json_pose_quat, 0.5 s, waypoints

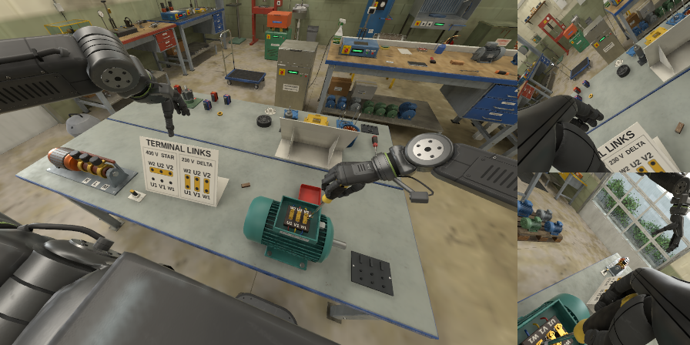R 434 -80 411, 0 21 -98, -24 95 20, 22, tips 13 21 104, 18 55 105, 3 57 105, -10 51 103, -23 52 92. L 443 370 528, 0 0 -100, -98 -21 0, 81, tips 13 10 103, 18 -89 104, 3 -90 105, -11 -90 102, -24 -88 86. Base. Camera 126 26 802, 61 21 -77, 33 -94 0
{"right": {"position": [0.434, -0.080, 0.411], "rotation": [0.011, -0.123, 0.987, 0.103], "gripper": 0.022, "thumb": [0.013, 0.021, 0.104], "index": [0.018, 0.055, 0.105], "middle": [0.003, 0.057, 0.105], "ring": [-0.010, 0.051, 0.103], "little": [-0.023, 0.052, 0.092]}, "left": {"position": [0.443, 0.370, 0.528], "rotation": [0.001, 0.777, -0.629, 0.000], "gripper": 0.081, "thumb": [0.013, 0.010, 0.103], "index": [0.018, -0.089, 0.104], "middle": [0.003, -0.090, 0.105], "ring": [-0.011, -0.090, 0.102], "little": [-0.024, -0.088, 0.086]}, "base": [0.000, 0.000, 0.000]}

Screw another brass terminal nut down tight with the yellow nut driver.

{"right": {"position": [0.443, -0.066, 0.413], "rotation": [0.015, -0.208, 0.975, 0.071], "gripper": 0.006, "thumb": [0.015, 0.048, 0.094], "index": [0.017, 0.039, 0.099], "middle": [0.004, 0.045, 0.101], "ring": [-0.010, 0.049, 0.102], "little": [-0.023, 0.053, 0.092]}, "left": {"position": [0.443, 0.369, 0.528]}}
